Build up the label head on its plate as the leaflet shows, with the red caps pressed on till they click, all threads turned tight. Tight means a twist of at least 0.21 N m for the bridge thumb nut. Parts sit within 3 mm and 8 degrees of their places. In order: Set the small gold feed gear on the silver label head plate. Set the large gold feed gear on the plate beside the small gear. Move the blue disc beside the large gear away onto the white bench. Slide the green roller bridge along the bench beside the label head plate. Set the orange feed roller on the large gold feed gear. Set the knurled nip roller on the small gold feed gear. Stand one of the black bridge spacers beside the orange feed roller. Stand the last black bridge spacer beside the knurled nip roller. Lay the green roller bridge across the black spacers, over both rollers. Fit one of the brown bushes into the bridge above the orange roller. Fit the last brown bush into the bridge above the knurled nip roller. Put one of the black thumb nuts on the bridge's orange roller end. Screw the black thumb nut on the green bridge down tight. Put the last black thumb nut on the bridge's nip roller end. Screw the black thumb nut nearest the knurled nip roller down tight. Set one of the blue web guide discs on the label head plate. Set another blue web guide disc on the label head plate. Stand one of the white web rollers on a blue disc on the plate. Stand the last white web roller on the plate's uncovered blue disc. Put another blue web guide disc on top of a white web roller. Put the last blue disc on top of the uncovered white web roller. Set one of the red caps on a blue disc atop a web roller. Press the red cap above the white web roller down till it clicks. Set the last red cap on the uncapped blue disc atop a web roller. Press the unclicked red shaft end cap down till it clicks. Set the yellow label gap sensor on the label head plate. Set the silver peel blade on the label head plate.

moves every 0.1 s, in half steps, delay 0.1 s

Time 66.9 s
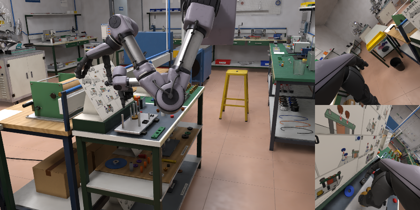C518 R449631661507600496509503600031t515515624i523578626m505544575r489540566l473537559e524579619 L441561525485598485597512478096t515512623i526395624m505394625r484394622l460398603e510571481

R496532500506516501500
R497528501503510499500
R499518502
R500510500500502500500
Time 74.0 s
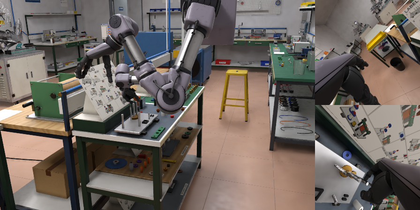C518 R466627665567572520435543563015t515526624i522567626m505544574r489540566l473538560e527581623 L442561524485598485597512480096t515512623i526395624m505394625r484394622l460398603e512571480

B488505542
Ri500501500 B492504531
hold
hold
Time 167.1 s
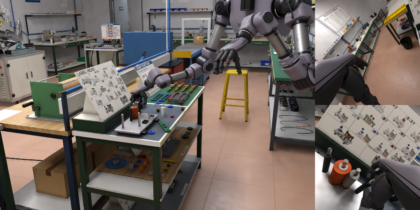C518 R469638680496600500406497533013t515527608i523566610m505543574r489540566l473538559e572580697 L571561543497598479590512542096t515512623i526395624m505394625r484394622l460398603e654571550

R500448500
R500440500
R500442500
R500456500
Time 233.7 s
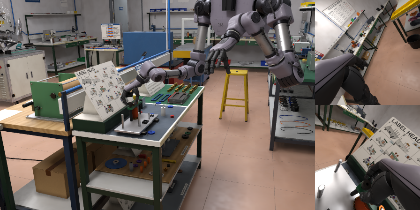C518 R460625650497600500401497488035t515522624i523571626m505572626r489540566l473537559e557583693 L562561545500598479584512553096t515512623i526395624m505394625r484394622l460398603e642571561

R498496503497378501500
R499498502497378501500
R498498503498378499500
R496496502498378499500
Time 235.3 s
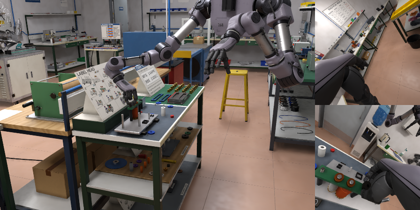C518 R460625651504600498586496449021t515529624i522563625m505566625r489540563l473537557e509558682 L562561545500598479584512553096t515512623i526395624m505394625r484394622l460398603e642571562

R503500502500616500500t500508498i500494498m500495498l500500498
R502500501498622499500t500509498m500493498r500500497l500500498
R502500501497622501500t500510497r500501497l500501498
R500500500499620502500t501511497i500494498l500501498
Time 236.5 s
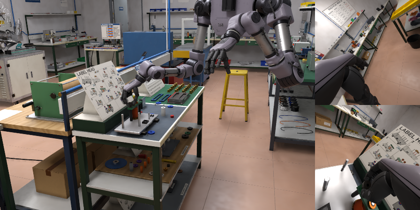C518 R460625649497600498401497487021t515529624i522564625m505566625r488543556l472540551e556583694 L562561544500598479584512553096t515512623i526395624m505394625r484394622l460398603e642571562

R501500503504620500500t500511497
R501500503503622499500i499493498
R501500503503622499500t500510497m500493497
R501500503502622497500t500509497m500494498
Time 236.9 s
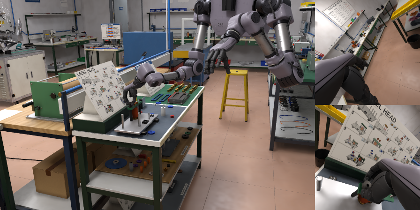C518 R459625649497600501419497558021t515529624i522564625m505566625r488543556l472540551e550579674 L561561544499598479584512553096t515512623i526395624m505394625r484394622l460398603e642571562

R502500504502620497500i500494498
R502500504502622497500t500507498i500496499m500495499
R502500504501622498500t500503500i500499500m500499500
R502498504501612498500t500501500i500501500m500501500
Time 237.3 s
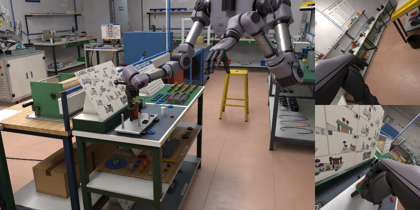C518 R459625650499600503503497600022t516528624i522564625m505565625r488543556l472540551e529566660 L561561545499598479584512553096t515512623i526395624m505394625r484394622l460398603e642571562

R503498502501572498500t499500500i500501500m500501500
Rt500500499i500501500m500502500
Ri500501500
R502500501498500499500t501498500i500503500m500504500
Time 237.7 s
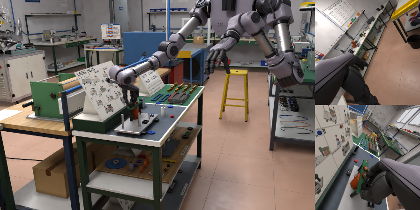C518 R459625650502600503554496584025t515526624i522565625m505566625r488543556l472540551e515552656 L561561545499598479584512553096t515512623i526395624m505394625r484394622l460398603e642571562

Rt501498500i500504500
Rt500497500
R500502500500492500500t500499500
R498502499500452500500i500502500r500499504l500499503
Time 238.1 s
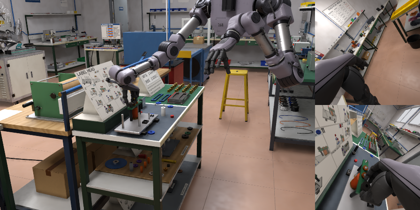C518 R459625650502600503555496584031t516524624i522569625m505570625r488543556l472540551e515552656 L562561545500598479584512553096t515512623i526395624m505394625r484394622l460398603e642571561

R499502497500408500500t500500501m500501500r500499505l501498505
R507504497500384500500r500499506l501498506
R506502499501380503500t499499500r500499506l500498505
R502500501501378503500r500499505
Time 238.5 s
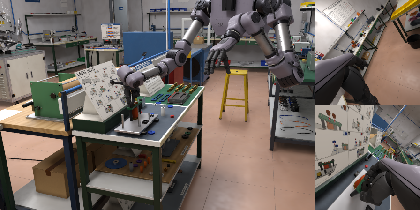C518 R459625649501600503504497600033t516523624i523571625m505571625r488542560l473538556e529565660 L562561545500598479584512553096t515512623i526395624m505394625r484394622l460398603e642571561

R503498502501380503500l500500502
R503498502501376503500r500499502l500500501
R503500502499380502500
R502500501499378502500
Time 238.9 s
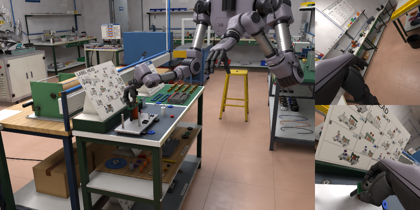C518 R460625650498600502426497567034t515522624i523571625m505571625r489540565l473538559e550579673 L562561545500598479584512553096t515512623i526395624m505394625r484394622l460398603e642571561

R501498503498380503500
R501498503498378503500
R501498503499378502500
R499496502499380502500
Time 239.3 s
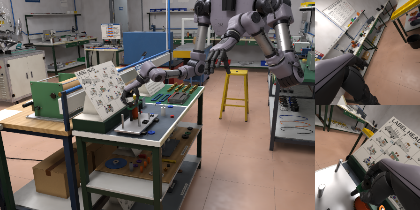C518 R460626650497600500400497498034t515522624i523571625m505571625r489540566l473538559e557583693 L562561545500598479584512553096t515512623i526395624m505394625r484394622l460398603e642571561

R499496502497378501500
R498498503496378500500
R496498502497378498500
R496496502498378499500
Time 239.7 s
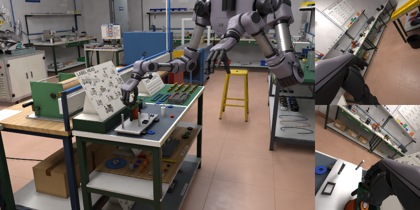C518 R460626650498600498446497416034t515522624i523571625m505571625r489540566l473538559e543578712 L562561545499598479584512553096t515512623i526395624m505394625r484394622l460398603e642571561

R496496500498376499500
R496496500497378498500
R496496500497378498500t500501500i500499500m500498500
R497498498498378499500t500504500i500496500m500495500
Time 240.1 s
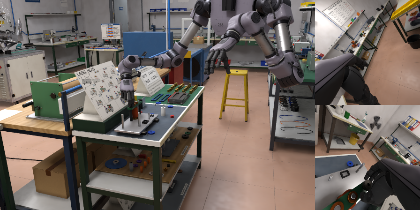C518 R460626651501600497528497404034t515522624i523571625m505571625r489540566l473538559e523570706 L562561545499598479584512553096t515512623i526395624m505394625r484394622l460398603e642571562

R498496496501386498500
R502494497501428498500t500504500i500496500m500501500
R503494499501470498500t500503500i500496500m500502500
Rt500503500
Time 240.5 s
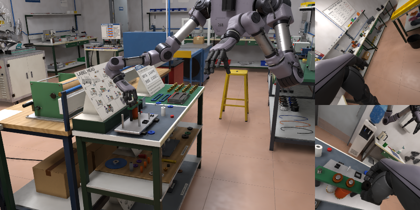C518 R459625650503600497586496448027t515526624i522567625m505568625r489540566l473538559e509558682 L561561544499598479584512553096t515512623i526395624m505394625r484394622l460398603e642571562

Rt501510498i500496499m500492498r500500499l500500499
Rt502522493i499491497m500486496r500500497l500500498
Rt503524491i499489496m500486495l500500497
R500502500500526500500t502519494i499491498m500490497r500500497
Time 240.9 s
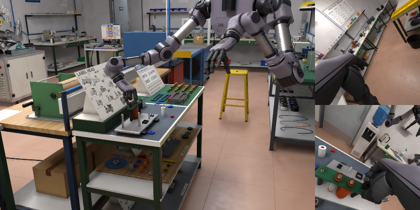C518 R460625651503600498587496451021t515529624i522564625m505566625r489540565l473538558e509557681 L562561545499598479584512553096t515512623i526395624m505394625r484394622l460398603e642571562

R500502500500572500500t501515496i499493499m500492498r500500497l500500498
R502500501500608500500i499492498m500491497l500500498
R503500499500620500500r500500497l500500498
R501502498498620499500t501513496i500493498m500491497r500501497l500500498
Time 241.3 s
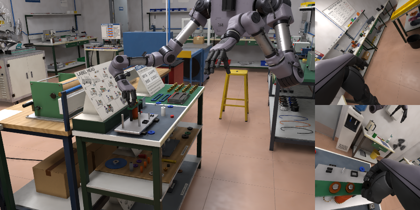C518 R460625651502600498557497418020t515530624i522564625m505566625r489540561l473538555e516566696 L562561545500598479584512553096t515512623i526395624m505394625r484394622l460398603e642571561

R500502500497624501500t501510497i500495499m500493498l500501498
R500502500499622502500t501509498i500496499m500494499r500501498l500501498
R500502500499618502500t500507498r500501498l500501498
R500502500499618502500m500494498
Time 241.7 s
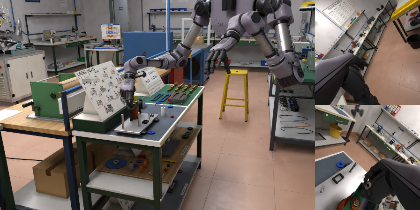C518 R460625650500600497475497403021t515530624i522564625m505566625r488541558l473538553e535575713 L562561545500598479584512553096t515512623i526395624m505394625r484394622l460398603e642571561

R499502502501622503500t500506499i500496499m500495498r500501499l500501499
R499502502502624501500r500501499
R499500502502622501500r500501499l500501499
R499502502503620502500
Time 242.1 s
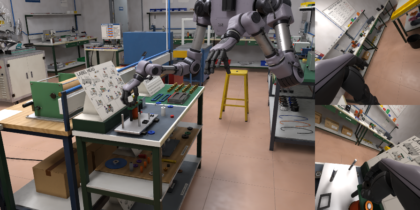C518 R460625649498600497410497456022t515529624i522565625m505566625r488542556l472539551e553582702 L562561544500598479584512553096t515512623i526395624m505394625r484394622l460398603e642571562

R501502503504622500500i500496499
R501502503503622499500t499505498i500497499
R500502504503622499500m500496499
R501502503503622499500r500500501l500500501
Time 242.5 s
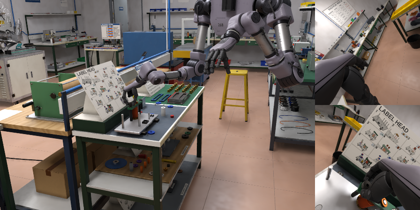C518 R460625649497600500404497530022t516529624i522565625m505566625r488543556l472540551e555582680 L561561544500598479584512553096t515512623i526395624m505394625r484394622l460398603e642571562

R499500502503622499500t499508498i500495498m500495498
R499500502503622499500t500513497i499492498m500494498
R498500503501622498500t501514496m500493497
R498500503501620498500t501507498i500496499m500497499
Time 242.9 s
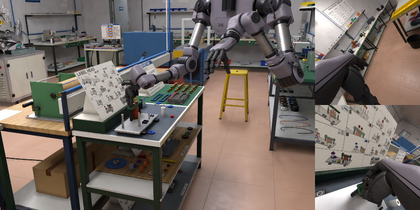C518 R459626649498600502461497592022t514528624i522565625m505565625r488543556l472540551e538572664 L562561545499598479584512553096t515512623i526395624m505394625r484394622l460398603e642571562

R500500504501618498500t501500500i500501500m500501500
R502498504501596498500t501499500
R502498504501550498500t501499500i500502500m500501500
Rm500501500
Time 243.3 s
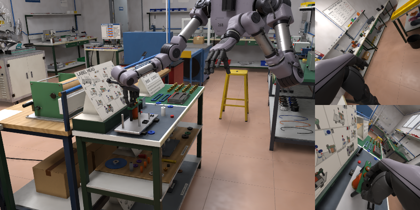C518 R459625650501600503549496587024t514527624i522566625m505566625r488543557l472540552e517554656 L561561545499598479584512553096t515512623i526395624m505394625r484394622l460398603e642571562

Rt501499500i500502500m500502500
Rt500498500i500504500m500504500
Rt500497500m500503500
R500500500498492499500i500502500
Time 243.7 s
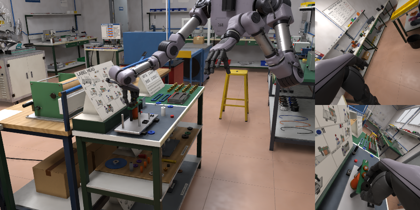C518 R459625650502600503554496584029t514525624i522568625m505568625r488543557l472540552e515552656 L562561545499598479584512553096t515512623i526395624m505394625r484394622l460398603e642571561

R499500497498452499500t500499500
R500502496499408502500i500501500m500501500r500498504l500499503
R507504497500384500500t501500500r500499505l501498505
R506502501502382501500m500501500r500499505l501498506
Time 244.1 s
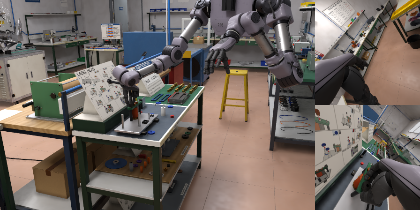C518 R459625650501600503524497597033t514523624i523570625m505570625r488542557l472540552e524561658 L561561545499598479584512553096t515512623i526395624m505394625r484394622l460398603e642571562

R502500501501378503500r500499505
R504500500501378503500r500499504l500500503
R504500500501376503500r500499503
R502500501499380502500r500500502
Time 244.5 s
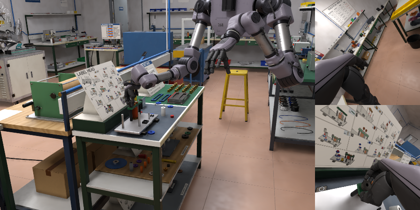C518 R460626649499600503442497581034t515523624i523571625m505571625r489540564l473538558e545577669 L562561545500598479584512553096t515512623i526395624m505394625r484394622l460398603e642571561

R501498503499380502500
R501498503499378502500
R501498503498380503500
R501498503498378503500
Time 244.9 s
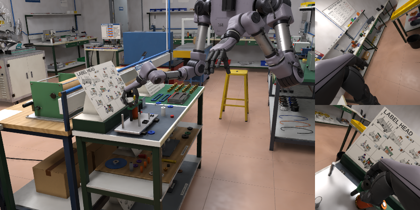C518 R460626650498600501400498509034t515523624i523571625m505571625r489540566l473538559e557583687 L562561545500598479584512553096t515512623i526395624m505394625r484394622l460398603e642571561

R500498504497378501500
R499498502497378501500
R496496502497378501500
R499498502498378499500
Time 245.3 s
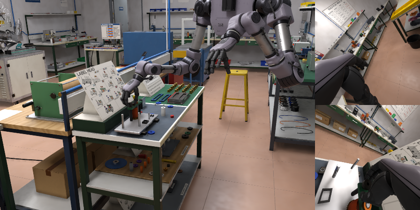C518 R460626650497600498429497430034t515523624i523571625m505571625r489540566l473538559e548581709 L562561545499598479584512553096t515512623i526395624m505394625r484394622l460398603e642571561

R496498502498380499500
R497496501497378498500
R494496501497380498500t500499501
R496496500498376499500t500500501i500499500m500498500
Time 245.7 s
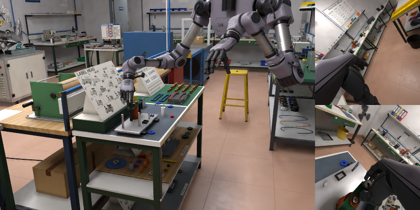C518 R460626651500600497507497400033t515523624i523571625m505571625r489540566l473538559e528572710 L562561545499598479584512553096t515512623i526395624m505394625r484394622l460398603e642571562

R497496498498380499500t500504500i500496500m500495500
R499496497501388498500t500505500
R501496498501426498500t500506500i500496500m500500499
R501496498502470497500t500501500i500501500m500499500
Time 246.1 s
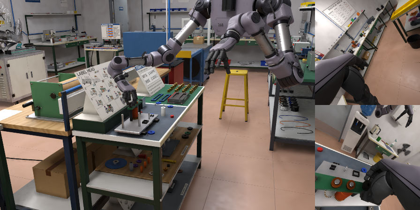C518 R459626651502600497580496440028t515525624i522568625m505568626r489540566l473538559e511561686 L562561545499598479584512553096t515512623i526395624m505394625r484394622l460398603e642571562

R502500504t501508498i500497499m500495499r500500499
Rt501517495i499492498m500490497r500500497l500500498
Rt502525491i499487497m500486495
Rt502523492i499490497m500488495r500500497l500500497
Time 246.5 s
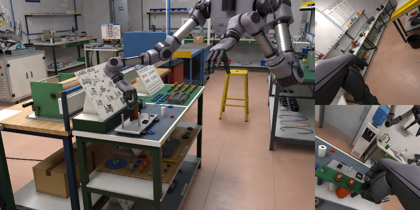C518 R460626651504600498587496451023t515529624i522566625m505567625r489540566l473538559e508557681 L562561545499598479584512553096t515512623i526395624m505394625r484394622l460398603e642571562

R501500498499526502500t501515496i500495499m500491497r500500497
R501500498499572502500t501512496i500497499m500492497l500500498
R502500501500606500500t500512497m500492498r500500497l500500498
R502500501500620500500m500493498r500501497l500500498
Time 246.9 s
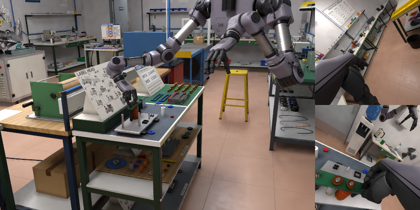C518 R460626651502600497574496433020t516530624i522564625m505566625r489540561l473538556e512562689 L562561545500598479584512553096t515512623i526395624m505394625r484394622l460398603e642571561

R501500498498622499500m500491497l500501498
R501500498497622501500i500495499r500501497l500501498
R500500500499620502500
R500500500499620502500t500510497i500496499m500492497r500501498l500501498
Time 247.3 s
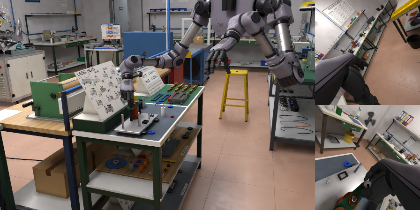C518 R460626650501600497508497400021t515530624i522565624m505567625r488541558l473538554e530573712 L562561545500598479584512553096t515512623i526395624m505394625r484394622l460398603e642571561

R498500499499622502500t500509497
R499500502499624502500r500501499
R499500502501620503500t500508498m500493498l500501499
R499500502503622502500t500510497m500492497
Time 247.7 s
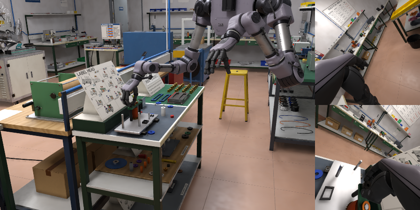C518 R460626649498600497422497437021t516530624i522565625m505567625r488542556l472540551e549581707 L562561544500598479584512553096t515512623i526395624m505394625r484394622l460398603e642571561

R498500503504620500500t500512497i500494499m500491497
R498500503503624499500
R498500503502620501500t499512497
R500502504504622500500t499511497
